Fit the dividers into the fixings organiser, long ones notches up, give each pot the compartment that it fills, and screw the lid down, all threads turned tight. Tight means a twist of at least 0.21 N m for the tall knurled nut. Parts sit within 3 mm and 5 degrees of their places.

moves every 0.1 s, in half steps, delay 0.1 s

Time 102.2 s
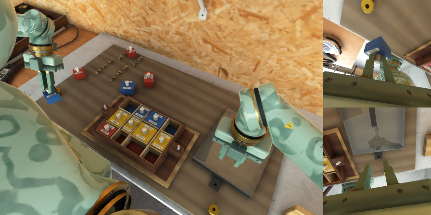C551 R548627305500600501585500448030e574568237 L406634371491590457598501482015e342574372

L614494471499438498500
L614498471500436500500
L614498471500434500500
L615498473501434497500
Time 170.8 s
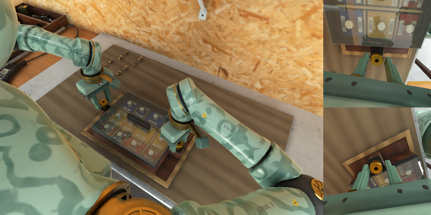C551 R517643324499600501430500429038e567600273 L452644365500600501434500425038e384590390

R500496500501394502500 L500498500500396500500
R500498500501384502500 L500496500502384499500
R499498498503384501500 L499498498502382499500
R499498498502382499500 L499498498499382498500
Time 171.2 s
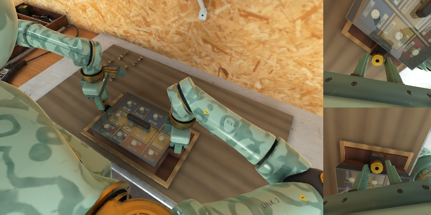C551 R518643324499600500495500400038e569594273 L452644365500600501499501400038e384587391

R500498500500382500500 L499498498499382498500
R500498500500382500500 L500498500500382500500
R500498500501382502500 L502500499500382500500
R499498498501382502500 L501500497500382500500
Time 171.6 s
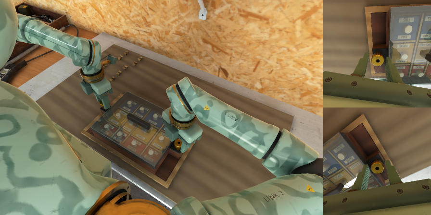C551 R517643324499600500579501438038e571586275 L452644365500600500581500442038e385581391

R500500500500382500500 L499498498500382500500e501486502
R500500500502384499500 L500498500500382500500
R500498500501382502500 L499500498500382500500
R501498497501382502500 L499498498500382500500
